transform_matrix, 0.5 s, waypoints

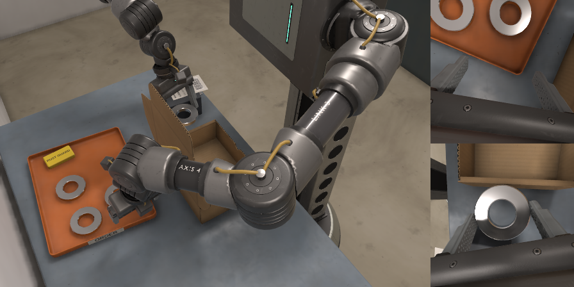R 334 -93 963, -9 34 -93, 96 27 0, 79. L 573 113 943, 3 -34 -94, -99 -11 1, 98. Base. Camera 675 690 1805, -32 -57 -76, -86 51 -2
right matrix: -0.253 0.963 -0.092 0.334 0.900 0.270 0.343 -0.093 0.355 0.004 -0.935 0.963; gripper: 0.079
left matrix: 0.110 -0.993 0.032 0.573 -0.933 -0.114 -0.341 0.113 0.342 0.007 -0.940 0.943; gripper: 0.098
base: 0.000 0.000 0.000

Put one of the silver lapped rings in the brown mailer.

right matrix: 0.017 1.000 0.001 0.329 0.934 -0.017 0.356 0.021 0.356 -0.005 -0.934 0.962; gripper: 0.069
left matrix: 0.006 -1.000 0.003 0.586 -0.934 -0.007 -0.358 0.046 0.358 -0.001 -0.934 0.938
